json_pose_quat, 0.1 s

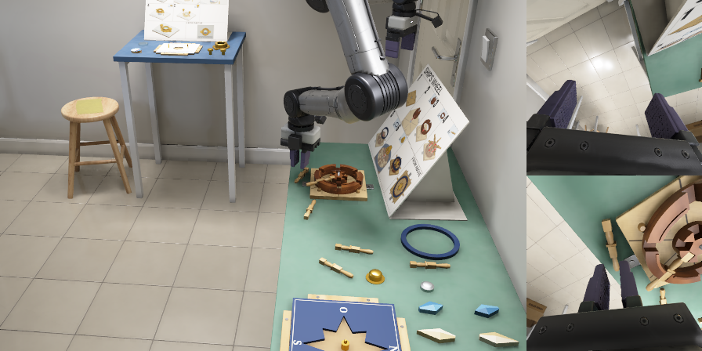R 28 -89 58, 0 0 -100, 93 -38 0, 17. L 320 240 279, 0 -1 -100, -56 -83 1, 94. Base. Camera 28 -1455 770, -6 87 -49, 100 7 0
{"right": {"position": [0.028, -0.089, 0.058], "rotation": [0.001, 0.830, 0.558, 0.001], "gripper": 0.017}, "left": {"position": [0.320, 0.240, 0.279], "rotation": [0.003, 0.956, -0.293, 0.000], "gripper": 0.094}, "base": [0.000, 0.000, 0.000]}

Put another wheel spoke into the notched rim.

{"right": {"position": [0.022, -0.105, 0.044], "rotation": [0.002, 0.830, 0.558, -0.003]}}
